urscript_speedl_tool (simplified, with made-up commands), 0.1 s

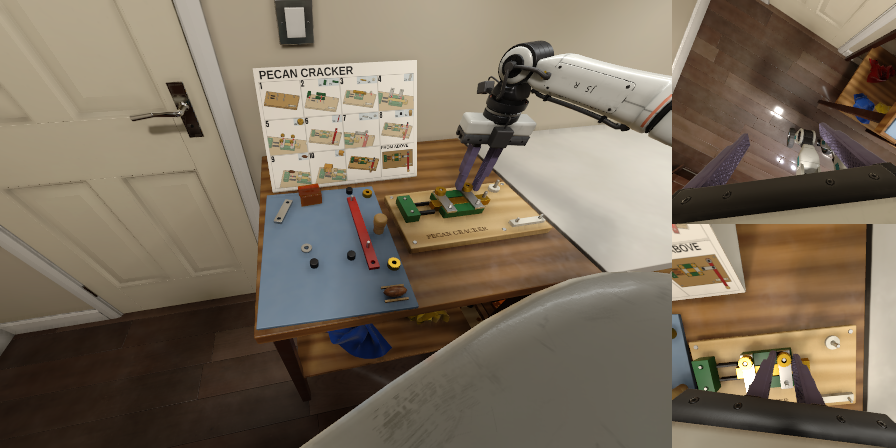R 326 378 502, 0 100 0, 100 0 -7, 30. L -440 249 -12, 0 100 1, 66 0 76, 128. Base. Head -29 46. Camera 439, 0 72 70, 100 0 0

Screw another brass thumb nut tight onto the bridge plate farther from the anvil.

right: speedl(in_tool([0.000, 0.000, 0.000, 0.00, 0.00, 0.00]), a=5)
right: rq_move(236)
left: speedl(in_tool([0.000, 0.000, 0.000, 0.00, 0.00, 0.00]), a=5)
left: rq_move(0)
set_base([0.000, 0.000, 0.00])
set_head([0.00, 0.00])
